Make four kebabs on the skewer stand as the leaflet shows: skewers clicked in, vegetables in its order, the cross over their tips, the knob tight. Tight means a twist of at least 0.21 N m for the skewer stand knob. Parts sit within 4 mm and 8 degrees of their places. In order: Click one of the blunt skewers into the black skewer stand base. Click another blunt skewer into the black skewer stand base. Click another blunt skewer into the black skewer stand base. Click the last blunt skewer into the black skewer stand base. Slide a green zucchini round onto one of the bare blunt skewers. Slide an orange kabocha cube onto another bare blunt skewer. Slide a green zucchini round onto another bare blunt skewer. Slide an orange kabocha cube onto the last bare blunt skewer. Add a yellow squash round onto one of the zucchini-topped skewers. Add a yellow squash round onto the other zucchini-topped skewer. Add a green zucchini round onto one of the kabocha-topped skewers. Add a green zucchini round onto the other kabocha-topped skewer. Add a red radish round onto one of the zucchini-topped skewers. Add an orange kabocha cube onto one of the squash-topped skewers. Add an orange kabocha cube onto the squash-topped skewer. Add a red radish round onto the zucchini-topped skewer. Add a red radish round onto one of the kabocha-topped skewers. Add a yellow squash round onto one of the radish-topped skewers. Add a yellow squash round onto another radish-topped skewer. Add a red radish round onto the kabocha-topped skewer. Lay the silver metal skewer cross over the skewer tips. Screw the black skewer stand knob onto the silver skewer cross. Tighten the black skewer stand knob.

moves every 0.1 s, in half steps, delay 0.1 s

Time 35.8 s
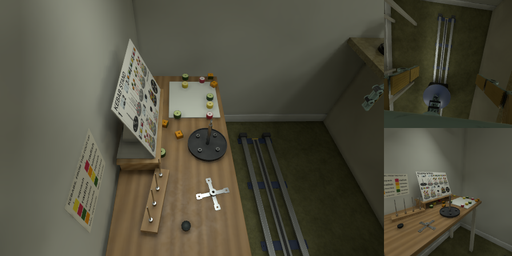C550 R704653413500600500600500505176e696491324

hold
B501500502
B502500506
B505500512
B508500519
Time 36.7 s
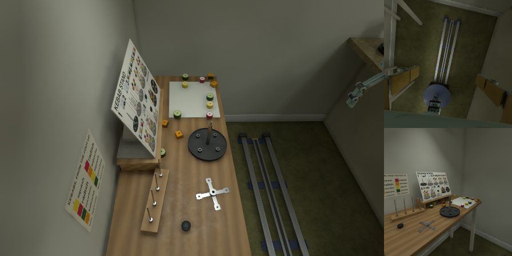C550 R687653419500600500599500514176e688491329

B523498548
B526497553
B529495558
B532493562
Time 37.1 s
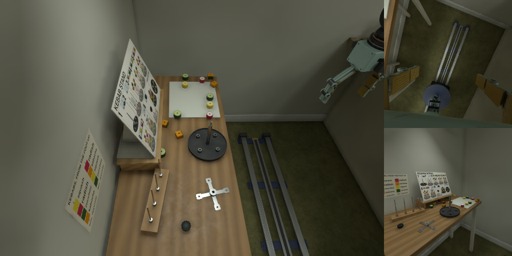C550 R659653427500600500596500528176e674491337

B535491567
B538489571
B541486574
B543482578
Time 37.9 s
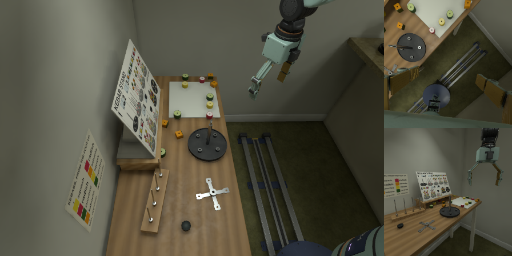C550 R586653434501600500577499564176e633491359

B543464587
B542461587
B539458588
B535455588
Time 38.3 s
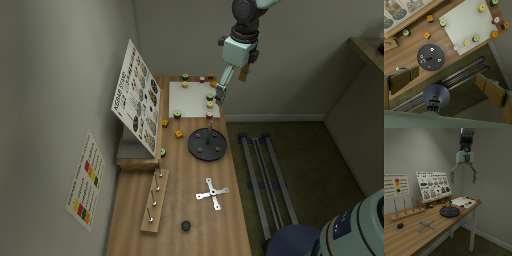C550 R544653426501600501555499583176e612491366

B532454587
B529453585
B525453584
B521454582
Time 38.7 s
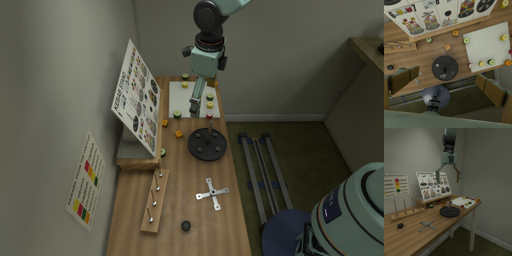C550 R519653413501600501535499594176e597491370

B517455579
B513457575
B510460572
B507463569
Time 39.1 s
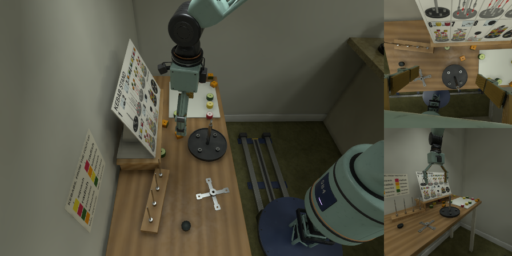C550 R501653391501600501510499600176e588491369

B504466565
B502469560
B501472555
B500475550
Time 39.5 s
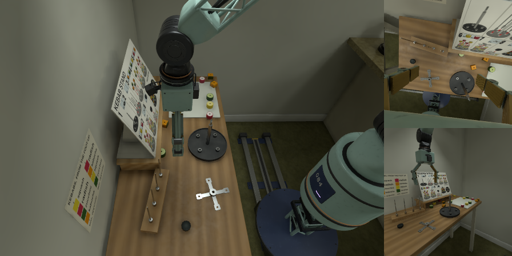C550 R495653370500600501491499600176e584491366

B499479544
B499482539
B499485534
B498488527
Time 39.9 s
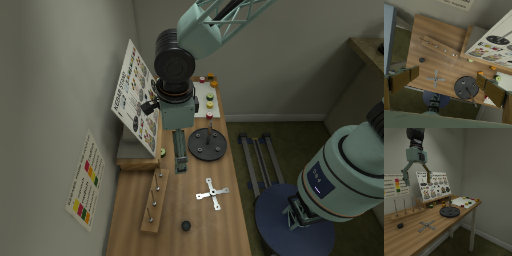C550 R495653357500600501480499598176e584491362

B498491521
B499494515
B499497508
hold
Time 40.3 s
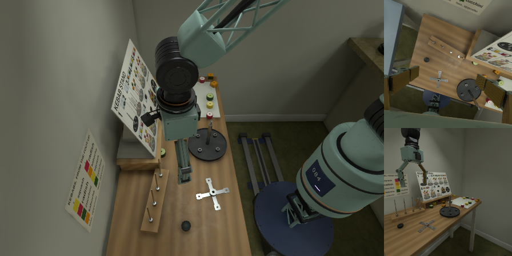C550 R496653349500600501473499596176e584491360

hold
hold
hold
hold
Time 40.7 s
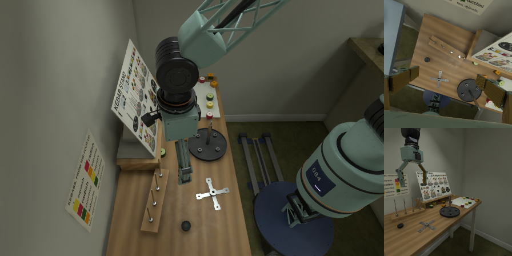C550 R496653348500600500473500596176e584491360

hold
R492492500500496500500
R480488498500490500460
R458504497500482500460
R440530495500476500460
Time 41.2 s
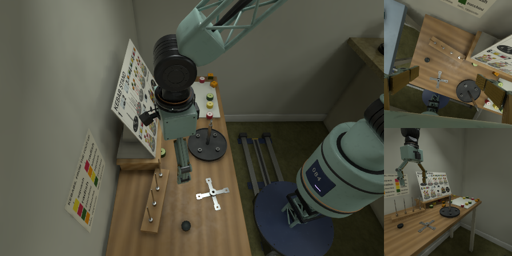C550 R494652348500600500470500595176e584491360

R432552494500472500460
R436556494500472500460
R454546497500478502460
R472534499500486504460
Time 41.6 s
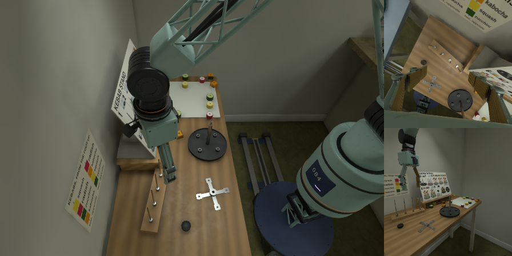C550 R483659347501600500454501589137e571501359

R490514500500492506460
R496504498500498504460
R500500500500500502460
R500500500500500502460
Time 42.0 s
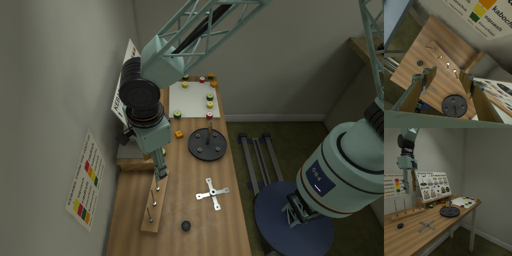C550 R478665346501600500446500584072e567505358

R500500500500500502466
hold
hold
R500512500
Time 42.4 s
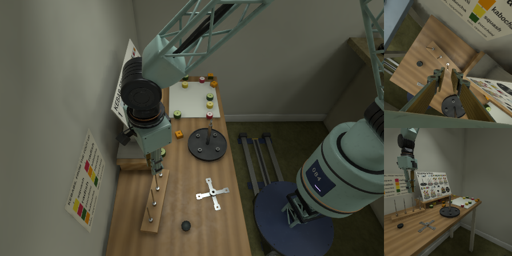C550 R478665346500600500446500584024e567504358

R500526500
R500546500
R500562500
R500576500
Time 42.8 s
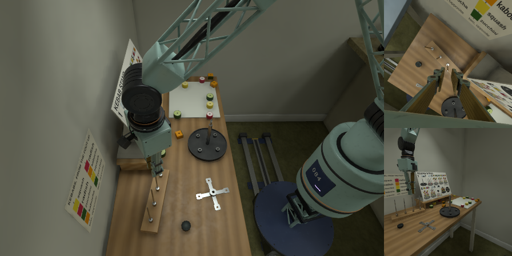C550 R478670346500600500446500584024e565507358

R500584500
R500584500
R502582500
R502574500
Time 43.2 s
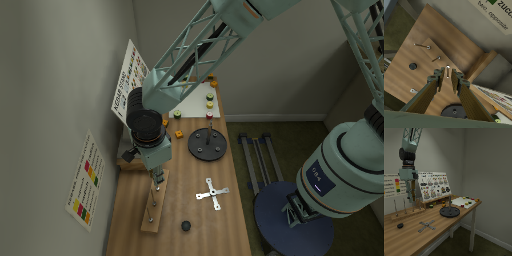C550 R478687346500600500446500584024e556515357

R500562500
R500544500
R500528500
R500512500
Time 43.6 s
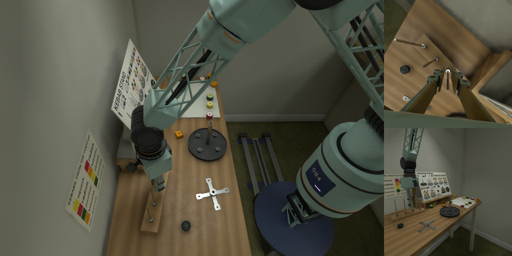C550 R478701346500600500446500584024e549523356

hold
hold
R500498500500500500476
hold
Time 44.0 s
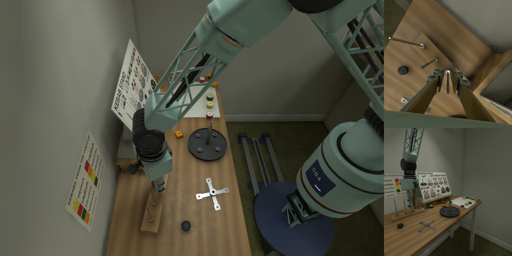C550 R478702346500600500446500584024e548524356

hold
hold
hold
hold
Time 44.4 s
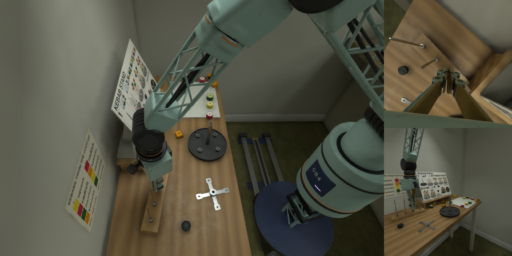C550 R478702346500600500446500584004e548524356

hold
hold
R500486500
R500470500
R502446500
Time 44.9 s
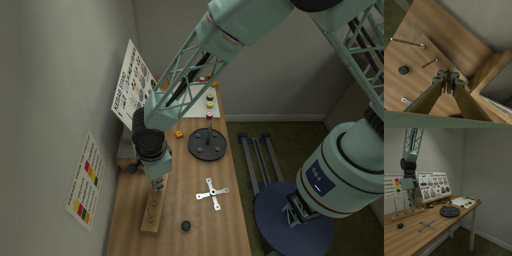C550 R477701346500600500446500584003e549523356

R502434500
R504428504500498498500
R512434514500496498500
R527442533500494498500
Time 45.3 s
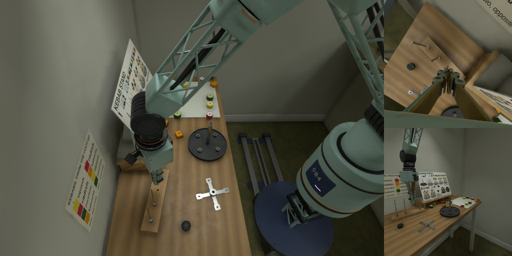C550 R478687347499600500445499583003e556515357

R545446553498490498500
R558452567498488498500
R564456573500488498500
R566462574502488496500
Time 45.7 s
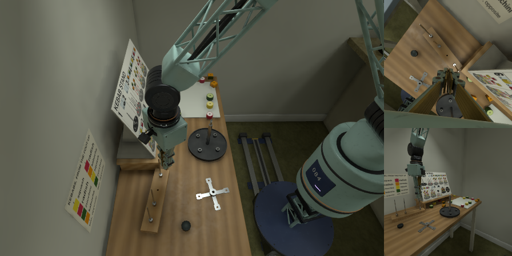C550 R488676359498600499439500579003e566505364

R568468576502486496500
R568476578502486496500
R570480578502488496500
R570488580504488496500
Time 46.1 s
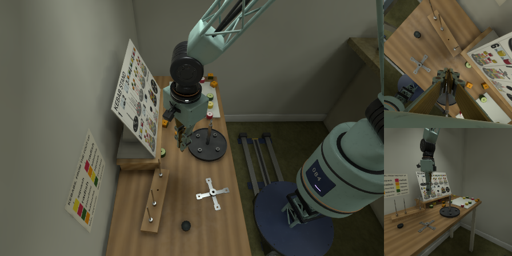C550 R501670373498600498432500573003e578495373

R570496580504488496500
R562510571504488496500
R551520559502490496500
R535524539504492498500
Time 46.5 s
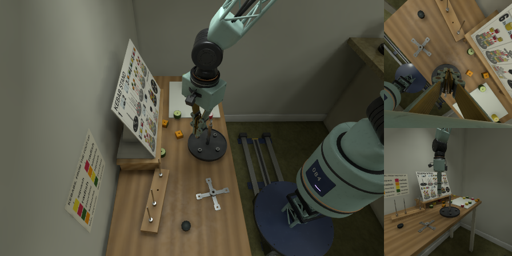C550 R515669389499600499426500567003e586490382

R521522524504496498500
R508514508
R502506502
hold
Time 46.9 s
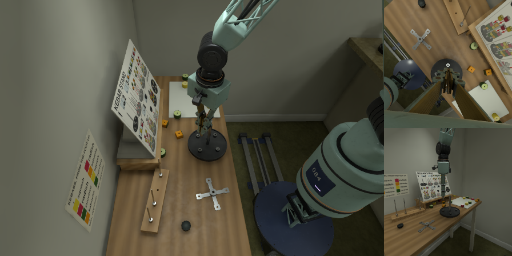C550 R520673395500600500423500564003e585491385

hold
R500512500
R500526500
R498548500
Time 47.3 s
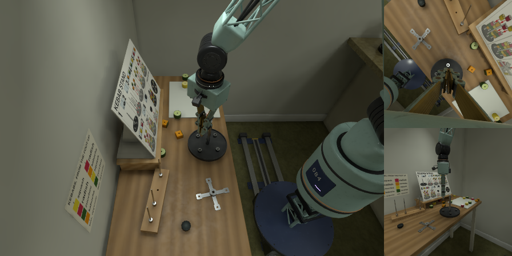C550 R520675395500600500423500564003e585491385

R500562500
R500572500
R500570500
R498556500
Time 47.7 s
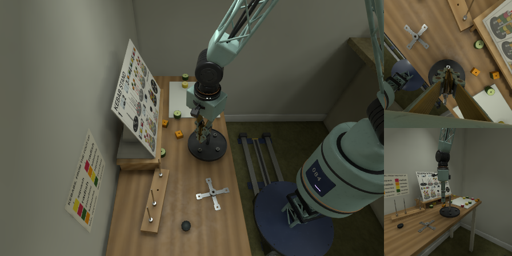C550 R520688395501600500423501564003e575498387

R500542500
R502530500
R500528500
R500528500
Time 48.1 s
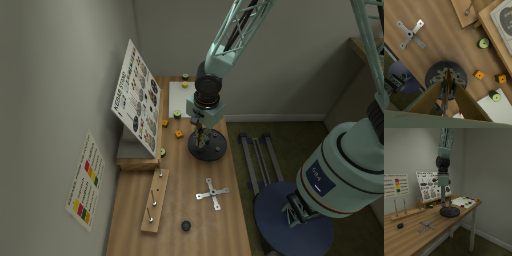C550 R520697395500600500423500564003e568504388

R500528500
R500524500
R500522500
hold
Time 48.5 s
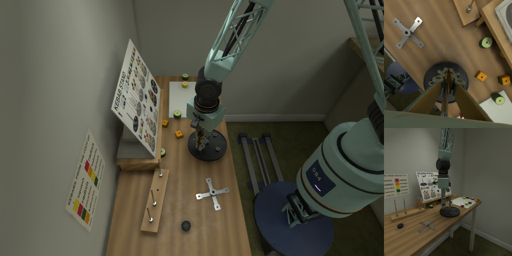C550 R520701395500600500423500564004e564507388

hold
hold
R500510500
R500504500
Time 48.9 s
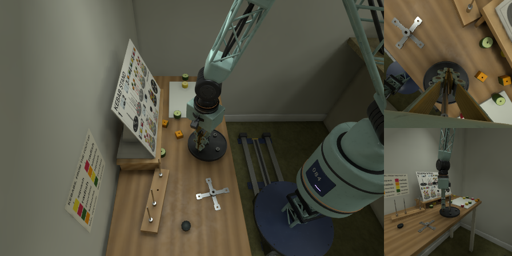C550 R520702395500600500423500564003e564508388

R500500500
R500496500
R500494500
hold
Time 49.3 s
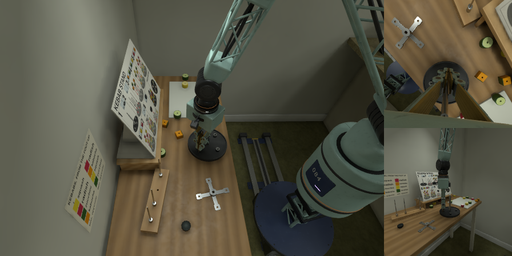C550 R520702395500600500423500564003e564508388

hold
R500494500500500500518
hold
hold
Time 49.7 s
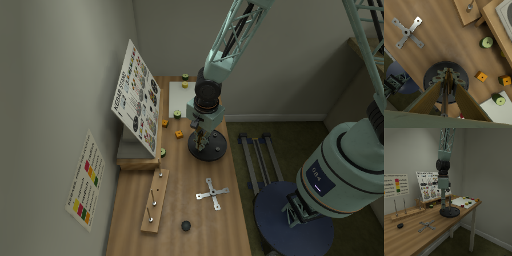C550 R520702395500600500423500564003e564508388

hold
hold
hold
hold
hold
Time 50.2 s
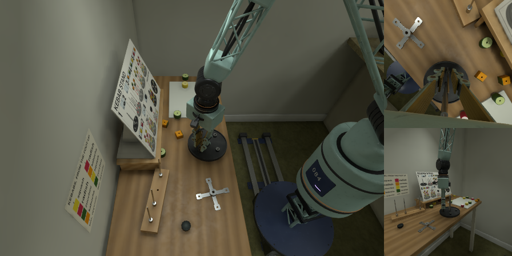C550 R520701395500600500423500564024e564507388

R500486500
R500468500
R500442500
R500424500
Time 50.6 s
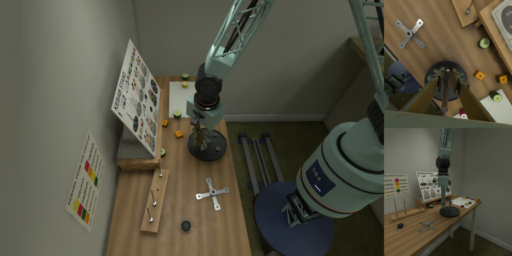C550 R520698395500600500423500564024e567505388

R500408500
R500400500500498498500
R494406496498492498500
R488418490498484498500
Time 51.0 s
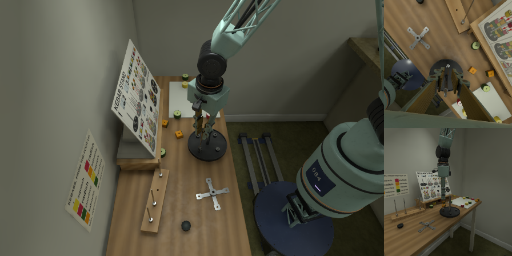C550 R520679395499600500423499564024e581494386

R469434475500476498500
R449446459500470498500
R431464444500466498500
R420478436500464498500
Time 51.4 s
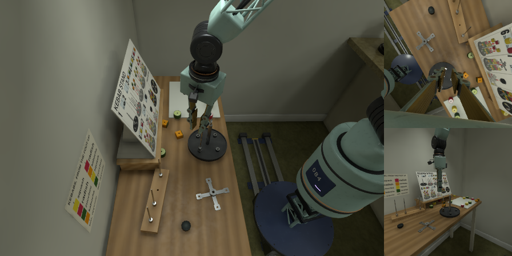C550 R512663389500600500412500548024e589488382

R416492432500462500500
R414504430498462500500
R416514432498462502500
R418522434498462502500
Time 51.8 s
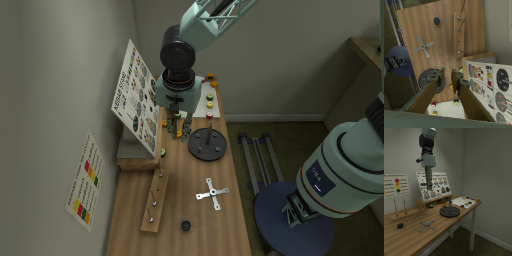C550 R495661374501600501403501523024e580493374

R429530440498466502500
R439536449498470504500
R459534467496478504500
R476528483496486504500
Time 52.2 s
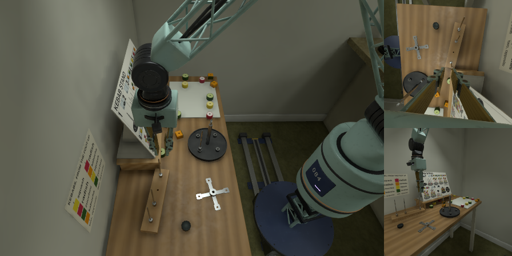C550 R481667363502600501400502499024e568503367

R490516492
hold
hold
hold
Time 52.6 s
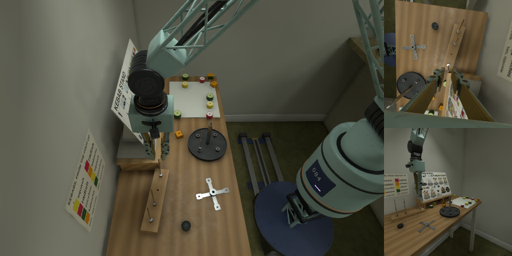C550 R479670361501600500400501495024e565505366

R500516500
R500532500
R498554500
R500570500
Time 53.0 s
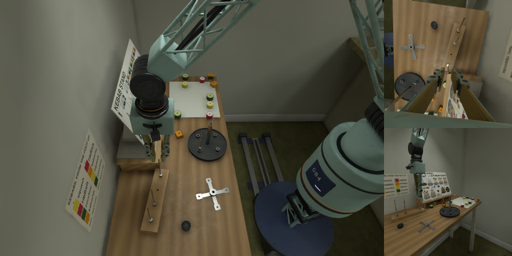C550 R479673361500600500400500495024e564506366

R500586500
R500592500
R500584500
R500572500
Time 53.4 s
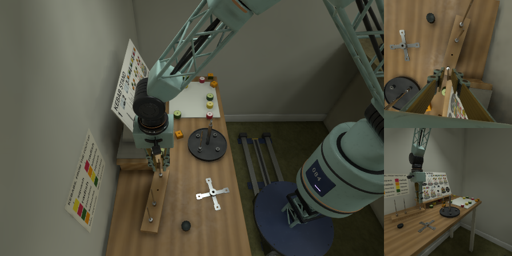C550 R479690361501600500400501495024e555515366

R500550500
R500534500
R500514500
R500506500
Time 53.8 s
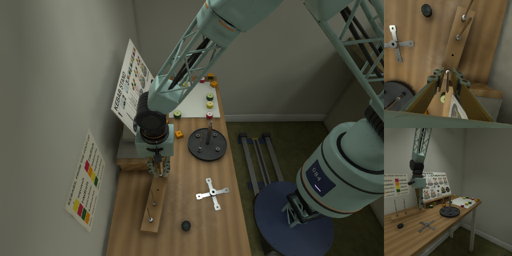C550 R479702361501600500400501495024e549522365

hold
R500500500500500500476
hold
hold
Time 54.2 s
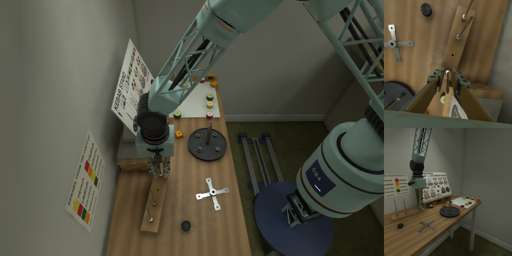C550 R479702361500600500400500495024e548523365

hold
hold
hold
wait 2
R500484500
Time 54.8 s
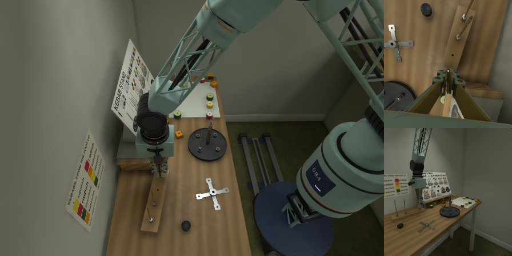C550 R479702361501600500400501495004e548523365

R502468500500498500500
R506448508500494500500
R512440518500486500500
R529434539500478500500
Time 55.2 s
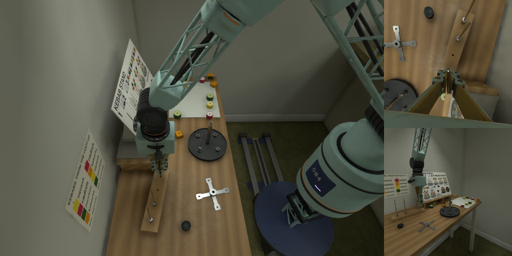C550 R479697362500600500400500493004e552519366

R541434557500472500500
R552440573500468498500
R556444579500466496500
R558452583502466496500
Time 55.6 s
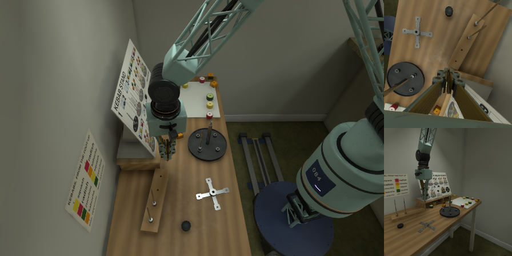C550 R487683373498600499404498474004e563507373

R560454583502466496500
R562460585502466496500
R562466587504464496500
R562474589504464496500
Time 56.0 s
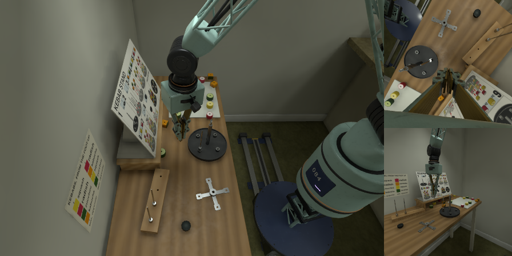C550 R500673390499600499413498450004e576497383

R562484589504466496500
R558500581502470496500
R550514571502474498500
R535522549504480498500
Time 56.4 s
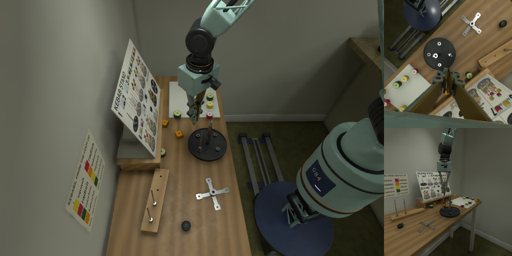C550 R513669408499600499428498430004e584492393

R521522528504488498500
R508516510504494498500
R502508502502498498500
R500500500
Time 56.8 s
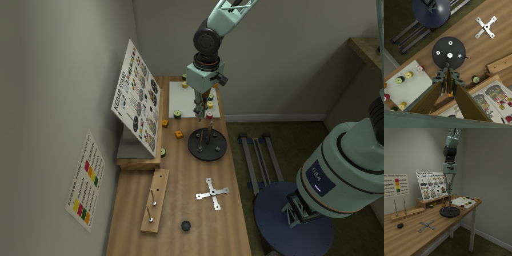C550 R518673415500600499436499423004e584493397

hold
R500502500
R500512500
R500526500
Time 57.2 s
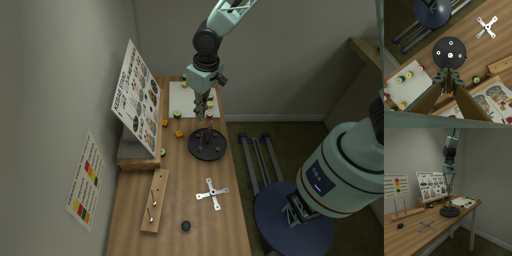C550 R518674415500600500436500423004e584493397

R500546500
R500562500
R500572500
R500570500
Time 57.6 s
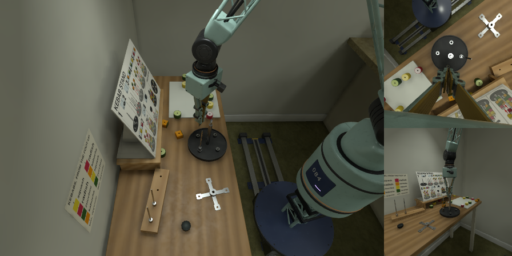C550 R518683415501600500436500423004e578498399

R498556500
R500540500
R502530500
R502528500
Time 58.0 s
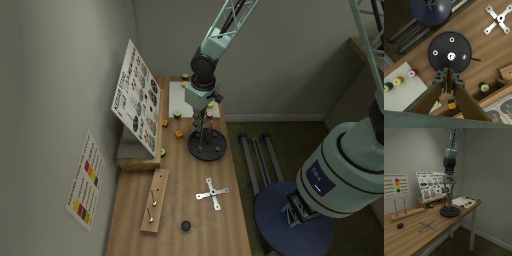C550 R518695415501600500436500423004e569505401

R500528500
R500526500
R500526500
R500522500
